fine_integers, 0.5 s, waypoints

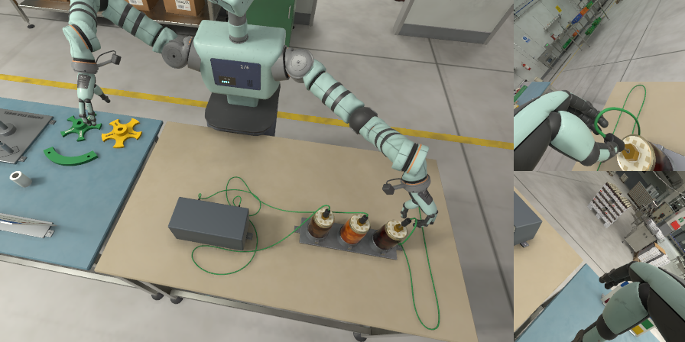R 420 -359 317, 0 0 -100, 100 0 0, 81, tips 13 -10 103, 18 89 104, 3 90 105. L 574 597 225, 9 -1 -100, -51 -86 -3, 21, tips 13 -22 104, 18 -56 105, 3 -56 105. Base. Camera 936 216 916, -54 -8 -84, -17 99 1
42043,-35901,31678,22228,22179,-3,8060,1259,-1033,10330,1784,8898,10428,338,8962,10528,57416,59714,22470,-30172,8223,-1441,2146,1276,-2203,10417,1782,-5591,10494,311,-5627,10507,0,0,0

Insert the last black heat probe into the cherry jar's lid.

42004,-35897,31702,22236,22194,25,8060,1258,-1031,10331,1785,8896,10429,337,8961,10529,57422,59618,22611,-30370,8133,16,2196,1218,-2131,10386,1781,-5599,10493,316,-5574,10508,3,-3,-3
